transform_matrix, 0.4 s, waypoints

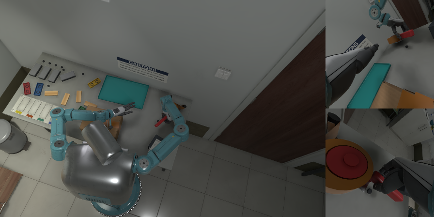R 509 -320 66, 2 37 -93, -58 -75 -31, 16, tips 13 31 124, 21 61 125, 5 62 125. L 462 -22 129, 23 -21 -95, -70 64 -31, 30, tips 56 -104 74, 27 -143 97, 5 -154 102. Base. Camera -172 -277 1758, 41 -1 -91, 16 -98 8
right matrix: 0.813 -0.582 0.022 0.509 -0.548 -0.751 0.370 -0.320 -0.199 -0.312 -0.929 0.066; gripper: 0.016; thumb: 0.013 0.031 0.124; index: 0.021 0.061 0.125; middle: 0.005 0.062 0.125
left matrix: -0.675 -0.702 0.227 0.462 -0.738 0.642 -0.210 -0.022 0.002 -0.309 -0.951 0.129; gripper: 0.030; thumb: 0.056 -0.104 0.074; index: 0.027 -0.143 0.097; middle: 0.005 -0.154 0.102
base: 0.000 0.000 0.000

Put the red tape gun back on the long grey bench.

right matrix: 0.917 -0.397 -0.039 0.495 -0.388 -0.910 0.149 -0.343 -0.095 -0.121 -0.988 0.041; gripper: 0.001; thumb: 0.016 0.056 0.114; index: 0.020 0.043 0.118; middle: 0.004 0.056 0.123
left matrix: -0.675 -0.702 0.227 0.462 -0.737 0.642 -0.210 -0.022 0.002 -0.310 -0.951 0.129; gripper: 0.029; middle: 0.004 -0.153 0.102
